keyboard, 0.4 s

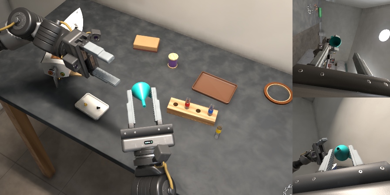R -9 538 433, -12 -46 88, 99 0 14, 42. L -80 520 492, 79 -7 -61, -10 -99 -2, 70. Camera 799, 0 78 62, 100 0 0

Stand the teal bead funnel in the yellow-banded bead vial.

R> a12 r16 i6 j1 x2 L> d12 f3 s10 k6 q1 j5
